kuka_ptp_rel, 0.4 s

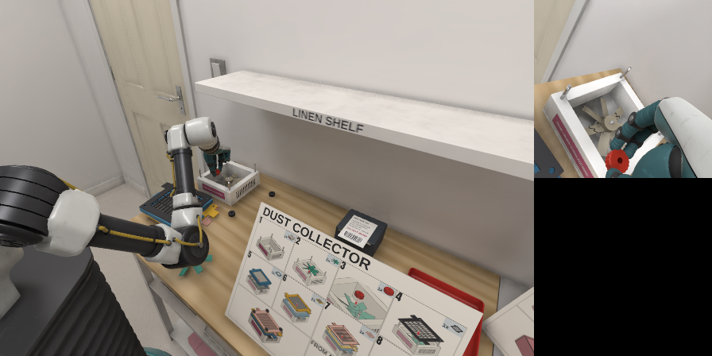R joints 29 28 113 23 -99 15, 526 -354 152, 0 0 -100, 99 -11 0, 17, tips 16 32 123, 24 63 125, 6 64 125, -10 43 56, -22 42 51. Torso joints 291. Base. Camera -265 -561 647, 83 3 -55, 3 -100 -1

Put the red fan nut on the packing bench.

PTP_REL {A1 -19.28, A2 0.67, A3 11.72, A4 -16.23, A5 -0.76, A6 24.81}
GRIP(2.4)
